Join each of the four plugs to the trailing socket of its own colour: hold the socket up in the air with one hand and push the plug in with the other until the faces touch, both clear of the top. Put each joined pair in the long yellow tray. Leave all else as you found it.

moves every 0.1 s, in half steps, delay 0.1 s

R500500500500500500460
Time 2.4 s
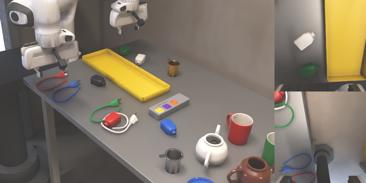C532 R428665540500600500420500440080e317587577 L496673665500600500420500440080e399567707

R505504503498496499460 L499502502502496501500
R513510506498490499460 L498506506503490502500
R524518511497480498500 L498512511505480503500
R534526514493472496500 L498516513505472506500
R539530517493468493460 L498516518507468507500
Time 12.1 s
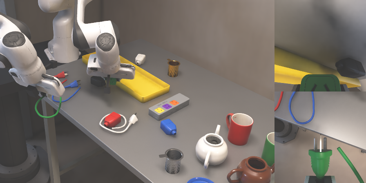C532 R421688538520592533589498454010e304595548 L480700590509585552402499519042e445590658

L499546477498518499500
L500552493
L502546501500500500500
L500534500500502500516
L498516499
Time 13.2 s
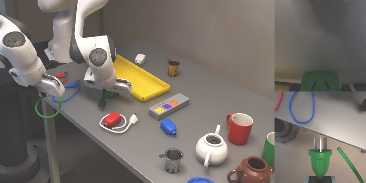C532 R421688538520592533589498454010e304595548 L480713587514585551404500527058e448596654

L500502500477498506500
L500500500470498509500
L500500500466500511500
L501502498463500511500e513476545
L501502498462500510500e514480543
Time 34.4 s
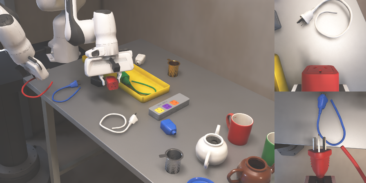C532 R405688571525593526572500431010e295578566 L480691571511593465405500470042e432577669

L497496522500536500500
L495496521500536500500
R514500497 L497496522502536501500
R532500493 L497496522502536501500
R555500484 L499496523500536500500
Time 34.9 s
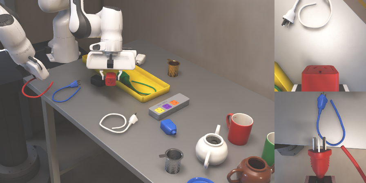C532 R407688571525593526572500431010e297579565 L480690577498593464400500505042e434575674

R574498480 L498496525500536500500
R586500476 L497496522502536501500
R592500475498500499500 L497496522502536501500
R593500474 L497496522500536500500
R593498476 L498496525500536500500
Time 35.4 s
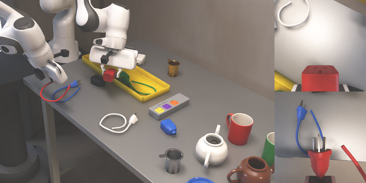C532 R429688565524593526573501431010e312592558 L479689583486593467408500540042e434574679

R590498481 L496496524502534501500
R581498487 L495494521501534503500
R567498502 L488496507500528500500
R551498513 L478498490500520500500
R538498523 L471498478502512501500
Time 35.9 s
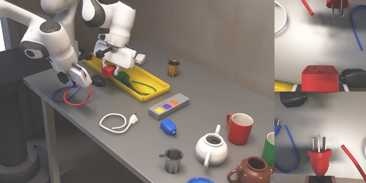C532 R450688562524593526572501431010e325607559 L477688587476593473425500566042e434573680

R529498522 L475498476
R516500516 L484500484500502500500
R505500506 L493500493
L498500499
hold
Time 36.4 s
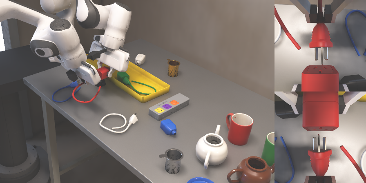C532 R455688566525593526572500431010e328609561 L472688583475593474427500569042e434574679

hold
R500498500502500504500
R502498501504502508500
hold
R503498502
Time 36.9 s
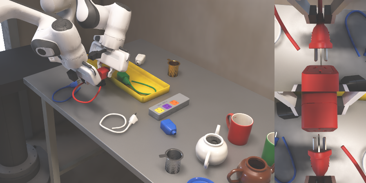C532 R456688566522594528572504430010e329610562 L472688583475593474427499569042e434574679

R502498504
R505500506
R507500507
R507500507
R509500511
